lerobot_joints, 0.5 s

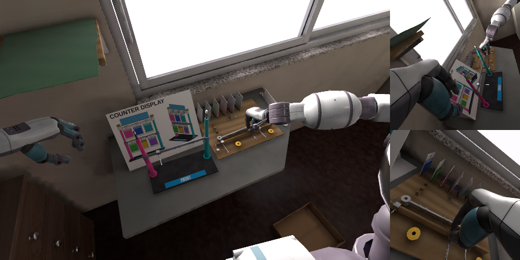R joints 105 46 -97 114 36 -65 76, 724 -99 75, 4 0 -100, 99 13 4, 1, tips 21 41 153, 24 70 156, 9 55 80. L joints 120 104 -73 105 128 -71 -45, 508 583 419, 15 -14 -98, -69 70 -20, 24, tips 21 -35 153, 30 -80 155, 6 -80 155. Torso joints 428. Base. Camera 132 279 865, 63 -9 -77, -21 -98 -5
{"right_j1.pos": 105.3, "right_j2.pos": 45.7, "right_j3.pos": -97.2, "right_j4.pos": 113.9, "right_j5.pos": 36.2, "right_j6.pos": -64.6, "right_j7.pos": 75.6, "right_grip.pos": 1, "right_thumb_x.pos": 21.1, "right_thumb_y.pos": 41.5, "right_thumb_z.pos": 153.0, "right_index_x.pos": 24.2, "right_index_y.pos": 69.8, "right_index_z.pos": 155.7, "right_middle_x.pos": 8.7, "right_middle_y.pos": 55.4, "right_middle_z.pos": 80.1, "left_j1.pos": 119.5, "left_j2.pos": 104.3, "left_j3.pos": -73.4, "left_j4.pos": 104.9, "left_j5.pos": 127.6, "left_j6.pos": -71.1, "left_j7.pos": -44.6, "left_grip.pos": 21, "left_thumb_x.pos": 21.5, "left_thumb_y.pos": -35.3, "left_thumb_z.pos": 153.3, "left_index_x.pos": 30.0, "left_index_y.pos": -80.4, "left_index_z.pos": 154.8, "left_middle_x.pos": 6.2, "left_middle_y.pos": -80.0, "left_middle_z.pos": 154.7, "t1.pos": 428.2, "forward.pos": 0.0, "left.pos": 0.0, "turn_left.pos": 0.0}

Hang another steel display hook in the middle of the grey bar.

{"right_j1.pos": 107.6, "right_j2.pos": 38.8, "right_j3.pos": -96.2, "right_j4.pos": 122.2, "right_j5.pos": 37.7, "right_j6.pos": -77.7, "right_j7.pos": 84.2, "right_grip.pos": 0, "right_thumb_x.pos": 21.4, "right_thumb_y.pos": 47.7, "right_thumb_z.pos": 151.7, "right_index_x.pos": 25.2, "right_index_y.pos": 62.2, "right_index_z.pos": 153.3, "right_middle_x.pos": 8.7, "right_middle_y.pos": 55.5, "right_middle_z.pos": 80.1, "left_j1.pos": 119.4, "left_j2.pos": 104.3, "left_j3.pos": -73.6, "left_j4.pos": 105.0, "left_j5.pos": 127.6, "left_j6.pos": -71.0, "left_j7.pos": -44.6, "left_grip.pos": 21, "left_thumb_x.pos": 21.8, "left_thumb_y.pos": -35.1, "left_thumb_z.pos": 153.0, "left_index_x.pos": 30.0, "left_index_y.pos": -80.6, "left_index_z.pos": 154.8, "left_middle_x.pos": 6.3, "left_middle_y.pos": -79.9, "left_middle_z.pos": 154.7, "t1.pos": 428.9, "forward.pos": 0.0, "left.pos": 0.0, "turn_left.pos": 0.0}
